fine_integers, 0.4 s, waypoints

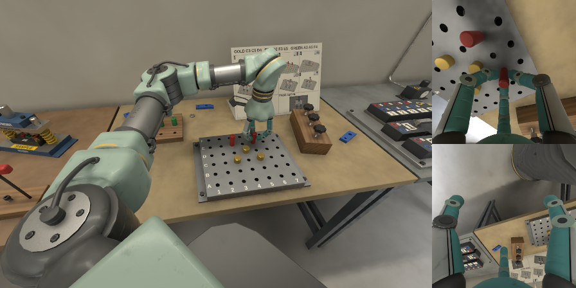R 418 -174 284, 0 0 -100, 0 100 0, 142, tips 0 -82 147, 71 41 147, -71 41 147. L 536 264 63, 1 0 -100, 67 74 1, 17, tips 0 17 146, 15 -8 145, -14 -8 145. Base. Head 41 43. Camera 89 55 468, 55 48 -68, 66 -75 0
41777,-17391,28387,6,-31388,6,14210,0,-8182,14668,7070,4081,14674,-7069,4079,14675,53584,26420,6326,11235,29290,103,1734,0,1691,14592,1506,-847,14538,-1379,-775,14545,0,0,0,7165,7505

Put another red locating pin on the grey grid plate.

41741,-17405,28404,3,-31403,-8,14210,0,-8180,14669,7068,4079,14675,-7068,4079,14675,53536,26464,7500,11228,29286,105,1741,0,1665,14577,1495,-827,14519,-1385,-874,14446,-1,-3,-1,7157,7505
